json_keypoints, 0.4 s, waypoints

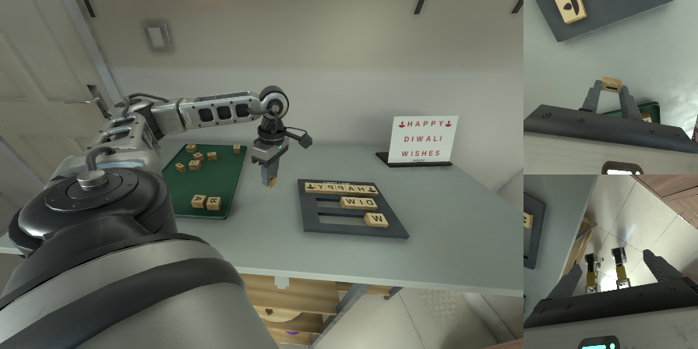R 387 -116 184, 0 0 -100, 0 -100 0, 110. L 358 368 76, 0 0 -100, -95 -30 0, 33. Base. Head 52 37. Camera 94 68 391, 49 63 -61, 79 -62 0
{"right": {"points": [386.5, -115.5, 304.1, 386.8, -50.6, 184.0, 386.4, -180.6, 184.1]}, "left": {"points": [358.8, 367.6, 195.7, 333.1, 360.0, 75.8, 383.5, 376.0, 75.6]}, "base": [0.0, 0.0, 0.000], "head": [0.907, 0.651]}

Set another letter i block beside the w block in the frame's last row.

{"right": {"points": [386.5, -115.7, 304.1, 386.7, -50.7, 184.1, 386.3, -180.7, 184.1]}, "left": {"points": [445.1, 232.9, 195.0, 429.2, 220.7, 75.1, 461.4, 244.2, 75.0]}}
